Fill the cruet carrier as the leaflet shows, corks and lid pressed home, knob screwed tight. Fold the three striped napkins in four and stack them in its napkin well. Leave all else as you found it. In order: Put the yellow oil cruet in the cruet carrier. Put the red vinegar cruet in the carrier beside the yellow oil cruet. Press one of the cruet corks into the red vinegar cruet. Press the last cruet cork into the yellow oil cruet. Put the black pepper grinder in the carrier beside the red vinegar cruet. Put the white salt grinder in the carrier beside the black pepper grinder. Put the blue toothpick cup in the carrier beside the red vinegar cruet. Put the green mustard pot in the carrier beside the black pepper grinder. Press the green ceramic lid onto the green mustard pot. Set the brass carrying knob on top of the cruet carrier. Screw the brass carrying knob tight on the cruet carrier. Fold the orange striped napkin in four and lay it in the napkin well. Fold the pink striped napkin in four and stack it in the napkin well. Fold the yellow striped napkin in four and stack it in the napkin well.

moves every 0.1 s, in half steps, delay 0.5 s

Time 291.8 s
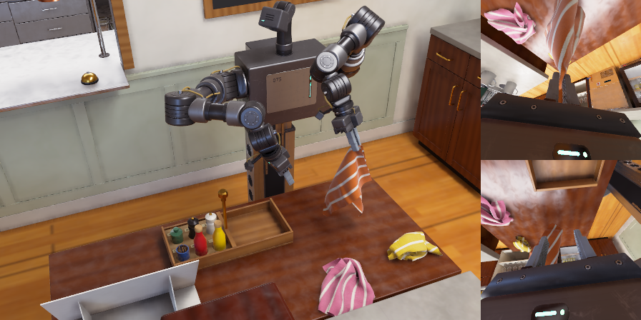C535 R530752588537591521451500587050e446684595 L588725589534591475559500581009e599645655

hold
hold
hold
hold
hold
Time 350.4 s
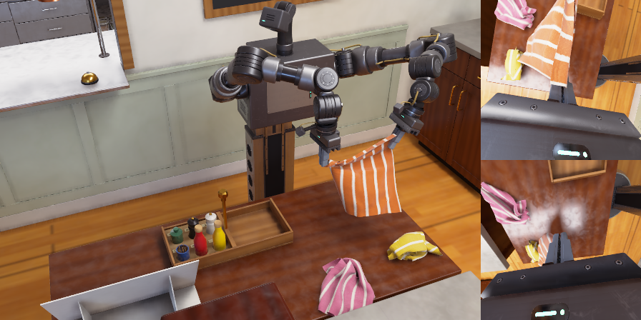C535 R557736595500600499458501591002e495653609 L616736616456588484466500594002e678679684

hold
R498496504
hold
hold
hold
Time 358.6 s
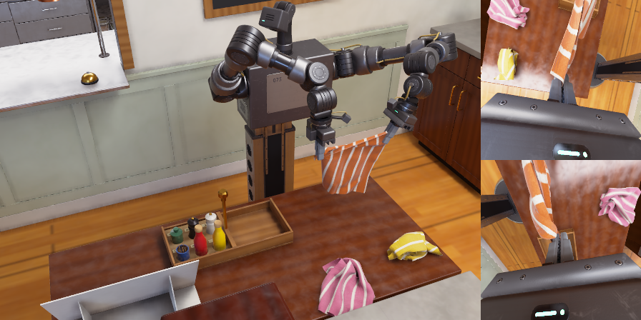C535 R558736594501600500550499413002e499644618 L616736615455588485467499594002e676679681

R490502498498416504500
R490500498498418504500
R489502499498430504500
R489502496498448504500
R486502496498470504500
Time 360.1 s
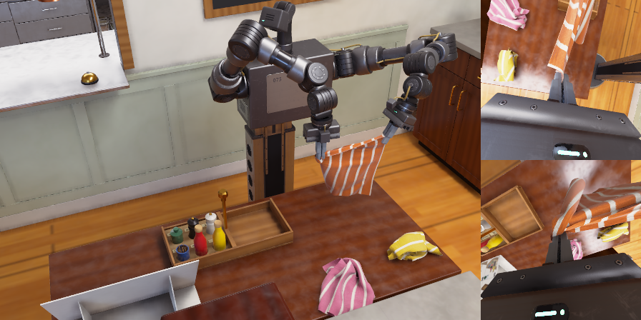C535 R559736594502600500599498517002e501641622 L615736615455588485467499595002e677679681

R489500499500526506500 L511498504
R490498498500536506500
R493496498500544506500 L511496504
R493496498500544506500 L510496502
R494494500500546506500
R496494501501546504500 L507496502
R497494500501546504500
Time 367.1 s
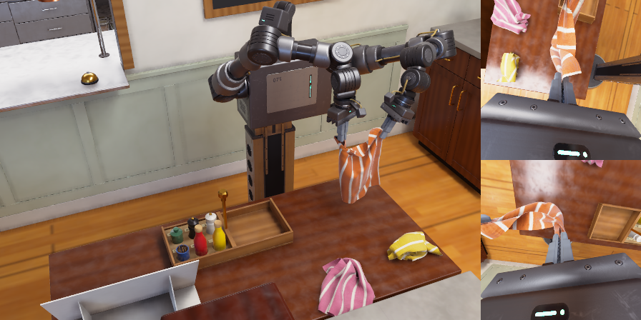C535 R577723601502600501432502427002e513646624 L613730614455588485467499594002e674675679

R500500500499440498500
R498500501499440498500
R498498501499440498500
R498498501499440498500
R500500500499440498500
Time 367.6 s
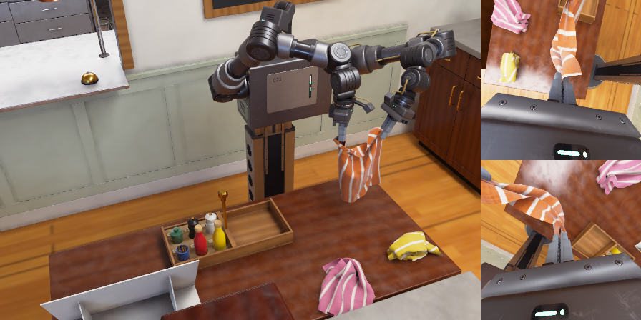C535 R577723601502600501475501403002e514643627 L612730614455588485467499594002e674675679

R500500500500442500500
R500500500500442500500
R500498500499440498500
R500500500497440500500e501496507
R500500500497440500500
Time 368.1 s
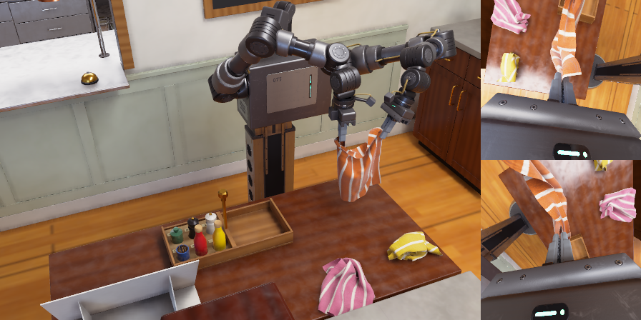C535 R577723601503600501525500403002e513641630 L612730614455588485467499594002e674675679

R500500500500440500500e502502499
R500500500500440500500e499504496
R499500498499440498500
R499500498499440498500
R498498501499440498500
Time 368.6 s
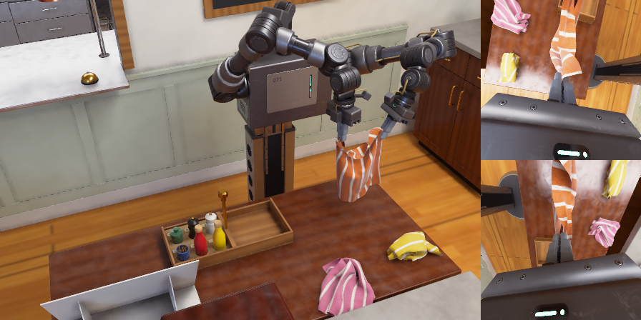C535 R577723601502600501568499427002e514640632 L612730614455588485467499594002e674675679

R500500503498440501500
R500500503497440500500
R500500500499442498500
R499500498500452500500
R499500498500464500500
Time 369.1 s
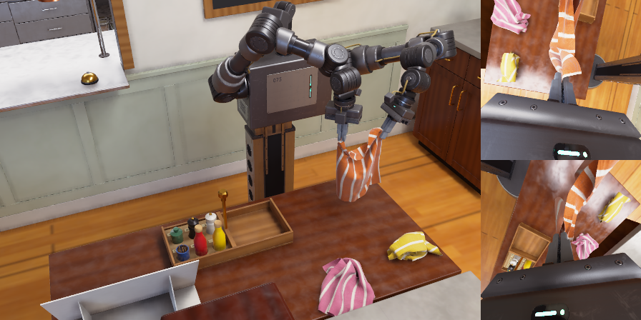C535 R577723601502600502595498468002e514639633 L613730614455588485467499594002e674675679

R498498501500480500500
hold
R500500500500498500500
hold
R499500498
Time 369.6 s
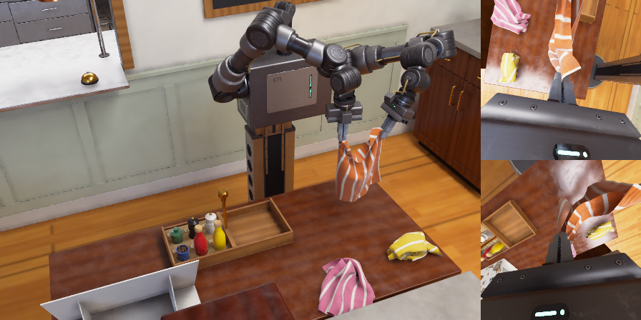C535 R577723601502600501599498513002e515638636 L613730614455588485467499594002e674675679

hold
hold
hold
hold
hold
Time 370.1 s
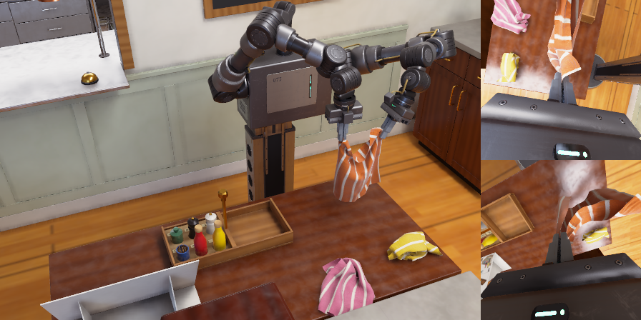C535 R577723601502600502598498520002e515638636 L613730614455588485467499594002e674675679

hold
hold
hold
hold
hold
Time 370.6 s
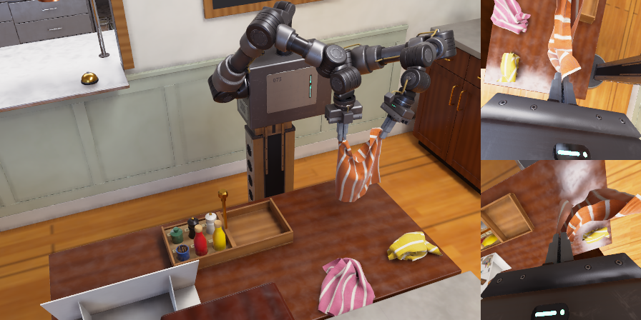C535 R577723601502600502598498520002e515638636 L613730614455588485467499594002e674675679

hold
hold
hold
hold
hold
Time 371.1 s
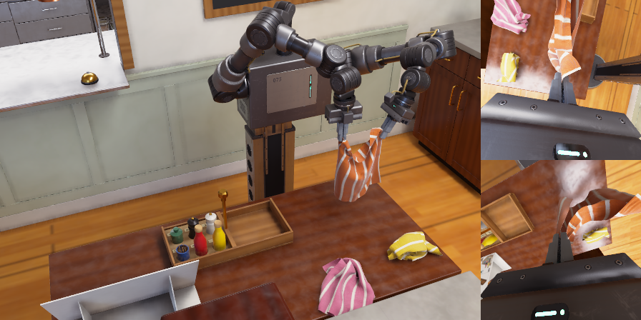C535 R577723601502600502598498520002e515638636 L613730614455588485467499594002e674675679

hold
hold
hold
hold
hold
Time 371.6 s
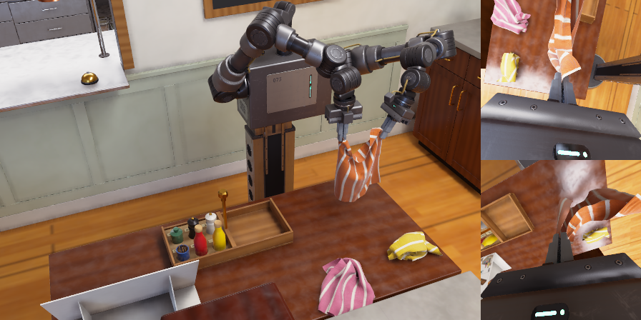C535 R577723601502600502598498520002e515638636 L613730614455588485467499594002e674675679

hold
hold
hold
hold
hold
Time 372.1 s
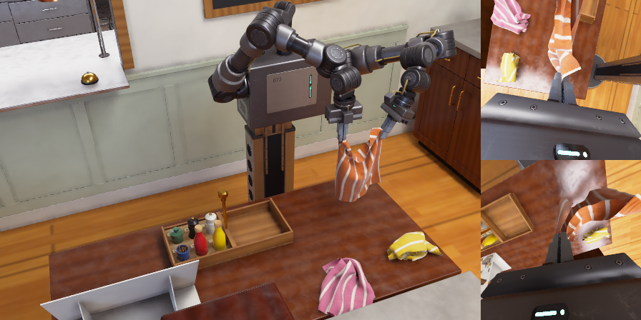C535 R577723601502600502598498520002e515638636 L613730614455588485467499594002e674675679

hold
R494502500498500501500 L500500500
R486506499498500504500 L503500497500502500500
R473512496498500507500e495500497 L506502495500506500500
R462518493496500508500 L509502492500508500500
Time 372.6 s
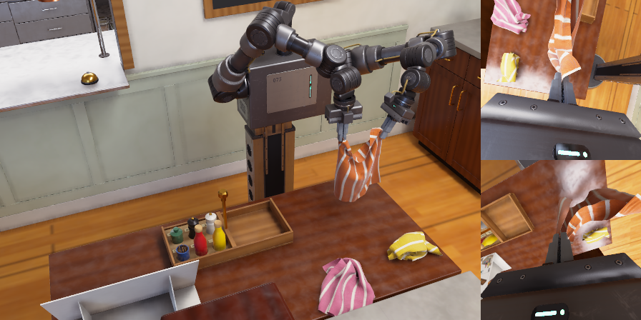C535 R577723601502600502598498520002e515638636 L613730614455588485467499594002e674675679

R455522491496500511500 L512502490500508500500
R453522490495500512500 L512502487500508500500
R451522492495500512500 L512502490500508500500
R452520493495500512500 L513502491500510500500
R454520492495500512500e496502493 L513502491500510500500
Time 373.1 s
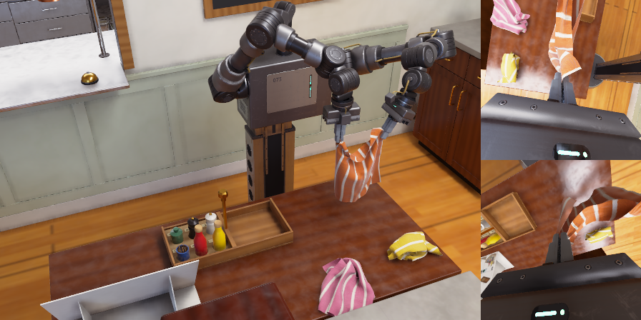C535 R572725601498600500598502520002e514638635 L614730613455588486470499595002e673675678

R458518491495500512500 L511502491499508498500
R465516493498500510500 L508502491499506498500
R476510494498500507500 L506502495500504500500
R489504499
R496502501
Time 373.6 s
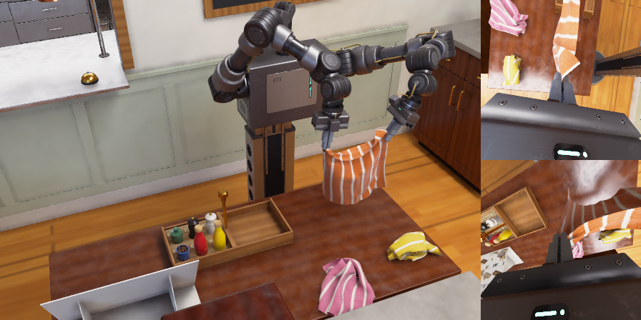C535 R561730599489599496597512519002e514637636 L617731610454588490477499597002e672674676

hold
hold
hold
hold
hold
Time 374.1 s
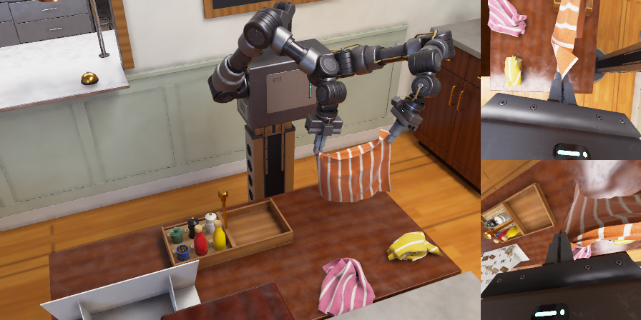C535 R556732597484599494597517519002e513637636 L618731609454588491480499598002e671674675

hold
hold
hold
hold
hold
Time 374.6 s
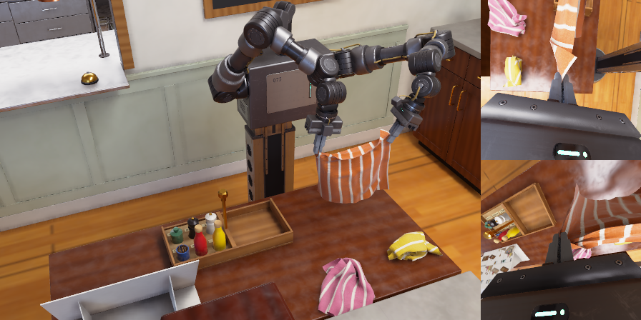C535 R556733597484599494597517519002e513637635 L618731609454588491480499598002e671674675

hold
hold
hold
hold
hold
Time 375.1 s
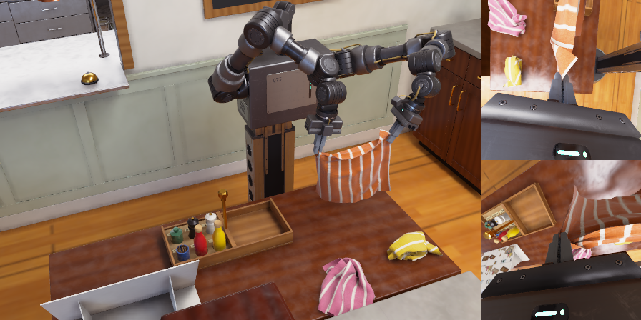C535 R556733597484599494597517519002e513637635 L618731609454588491480499598002e671674675

hold
hold
hold
hold
hold
hold
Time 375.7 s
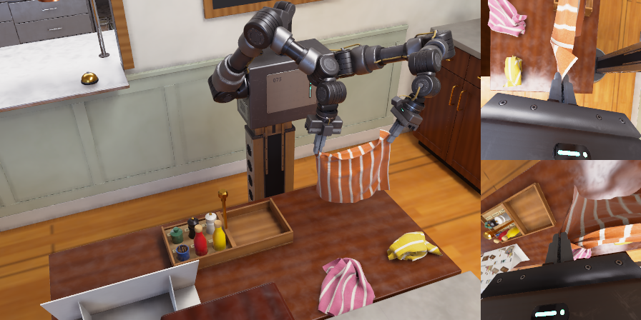C535 R556733597484599494597517519002e513637635 L618731609454588491480499598002e671674675

hold
R496502508 L498502507
R493504516503500500500 L496504517501500502500
R490508532506500500500 L493508535504500502500e514502520
R486512546510500499500 L490512547508498504500
R484514555511502501500 L488514557510498502500
R481516558511502501500 L488516560510498502500
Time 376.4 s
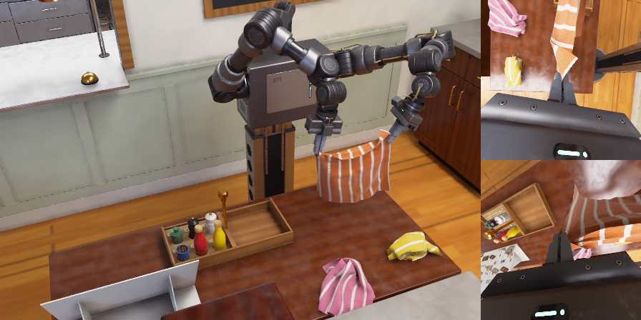C535 R556733597484599494597517519002e513637636 L618731609454588491480499598002e671674676

R481516558511502501500 L488514563510498502500
R481516558511502501500 L488516563510498505500
R481516558511502501500 L488516563510498505500
R482516560511502501500 L486516561510498505500
R482516560513502500500 L488514563511498504500
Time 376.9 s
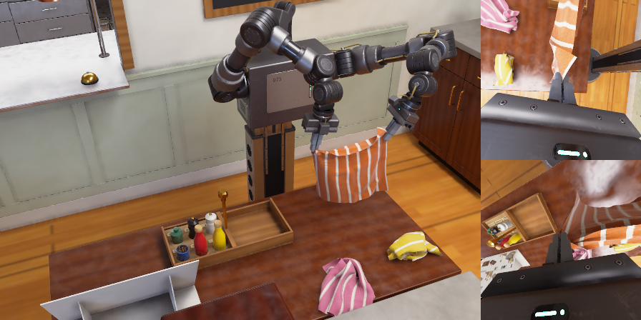C535 R553735607484599500597516519002e509635634 L616734619453588495478494597002e676677681

R481516555511502501500 L488516560510498502500e516510531
R484518543511502501500 L488516557510498502500
R489522530508502501500 L489518552508500504500
R496528508506504500500 L494522536508500504500
R504534492501504502500 L499528514
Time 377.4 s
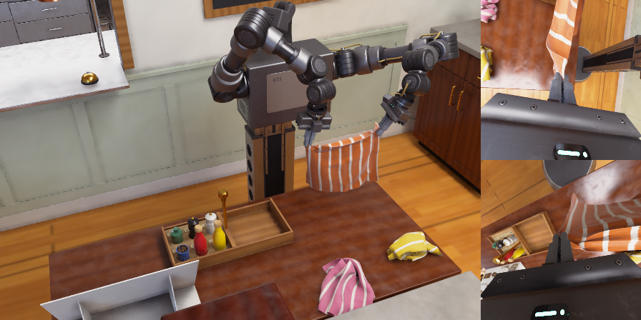C535 R549739621483598509597515519002e504635631 L614737634450587500476487596002e682682689

R506536479 L503534495
R506538474498504501500 L506536479
R507538471497504500500 L506538474
R507540468497506500500 L508538469
R509540464496508498500 L508540467499498498500
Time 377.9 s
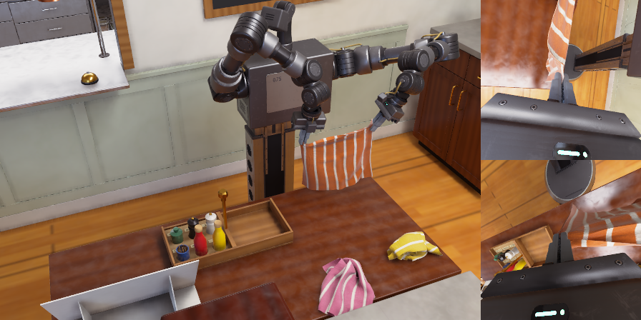C535 R547744628483597516598514517002e503639626 L612742645448585505476479595002e685685694

R510542460494508500500 L510542463496498498500
R511544457493508498500e511542467 L512544458
R512544458493508498500 L512544458496500498500
R511542457493510498500 L513544457495500497500e491512474
R511542457494510500500e512542471 L512544458495500497500
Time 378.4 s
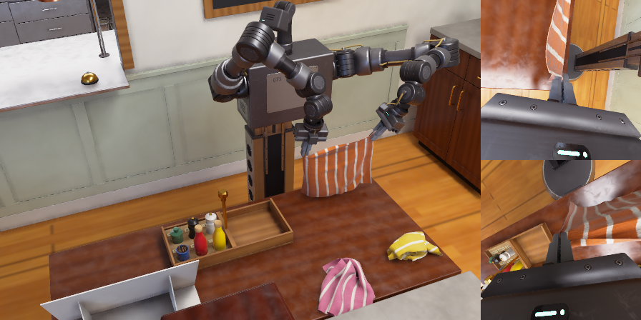C535 R549754622484597516598514514002e508645621 L613751640448585506476479595002e684689689

R509542461494508500500e508548467 L512544458493500498500
R510544460494508500500e508548469 L512544458
R511542457493510498500e512542477 L512544456496500498500
R511544457493510498500e512544477 L512544456496500498500
R510542460494510500500e508550472 L512544458495500497500
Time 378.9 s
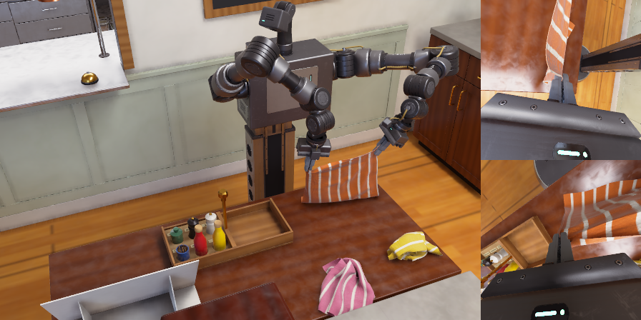C535 R551764611486598512599514505002e511655614 L616762630449586503475482595002e682693682

R510544460494508500500e509550477 L512544458493500498500
R510542460494508500500e513544484 L512544458
R509544458492508499500 L513544457496500498500
R511542457492510499500 L512544456495500497500
R509542458494510500500e510548484 L511544457495500497500
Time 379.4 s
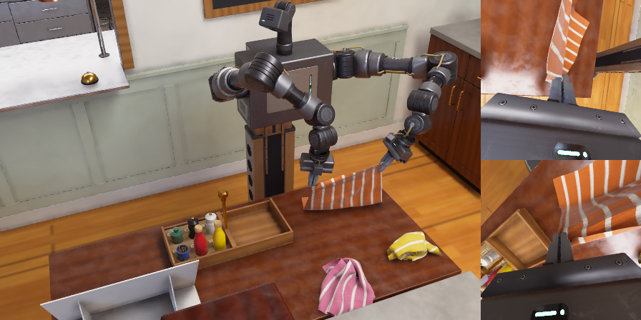C535 R554775602488599509599513497002e513666607 L618772620450587500476486596002e679698675

R511542457494510500500e507554481 L512544458495498497500
R509544458494510500500e507554484 L513542457
R510544460493508498500 L513544457494500500500
R510544460493508498500 L513544457493500498500
R512542458493508498500 L512544458
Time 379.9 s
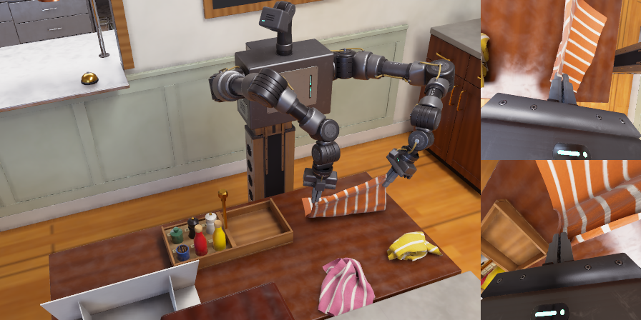C535 R556785592488599505599512490002e516677603 L621783609451587496476490596002e674704668

R511542457494510500500 L512544458495500497500
R511542457494510500500e510556494 L511544457495500497500
R509542458494510500500 L512542456
R509540461494510500500 L512540458
R509536464496510501500 L510538463497500500500
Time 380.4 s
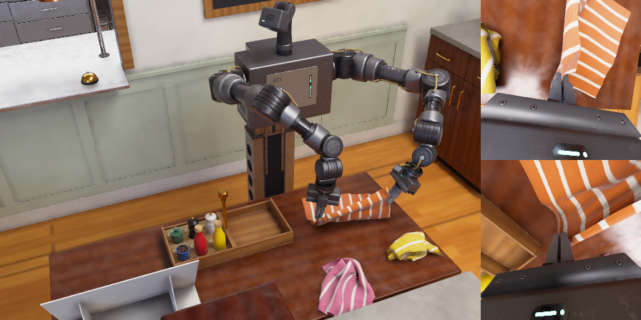C535 R559795582490599502598510482002e519689601 L624794599452588493475495597002e669710661

R507528471498512501500 L511530470500500500500
R506522476501512502500 L509522477
R504512483501510502500 L506514482503500500500
R501508489 L502508490503500500500
R499502496500504500500 L502502496
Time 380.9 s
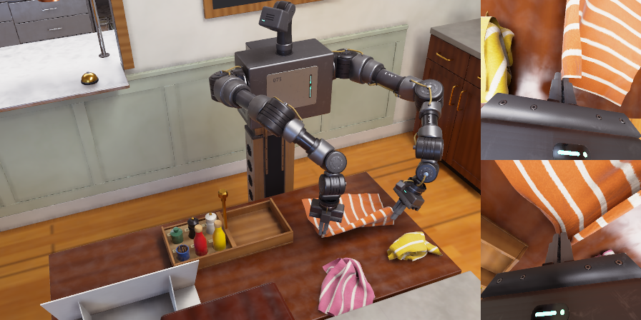C535 R561805572490600499596509474002e523702601 L626804589454588491475497597002e661717653

R499502498 L502500499
hold
hold
hold
hold
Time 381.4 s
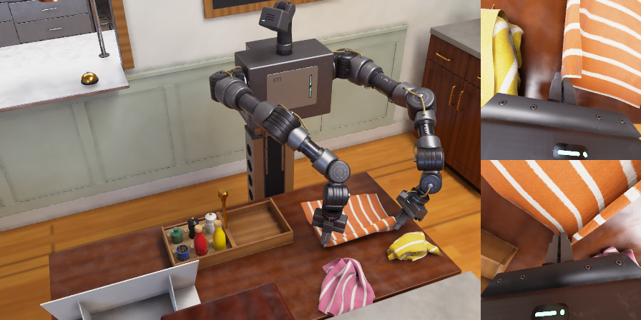C535 R563810567490599500594510467002e526708602 L627809584453588492475496597002e655720649

hold
R498498501500500500533 L501498502500500500528
hold
R499498498
R503498497 L499498498
R503498495497504497500 L500498494499500498500
R505498490494508492500 L502498490496500495500
R506498482488514489500 L506496482489498491500
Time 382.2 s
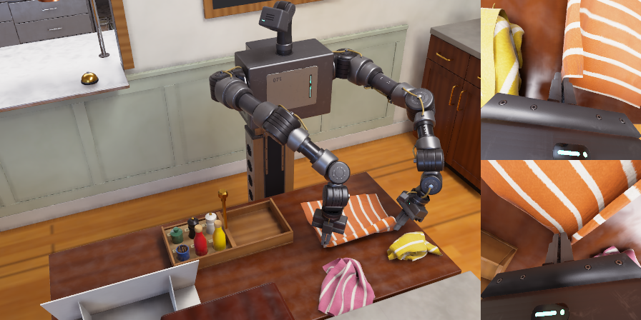C535 R563810567490599500594509466002e526708602 L628809584453588492475496597007e655720649

R509498474483520483500 L508496475483498486500
R509498471480524480500 L510494468479498481500
R511494470479524478500 L513494468478500480500
R511490472482522481500e458502478 L509486471480500483500
R511486475483520483500e463504481 L507480481486500486500e511478509
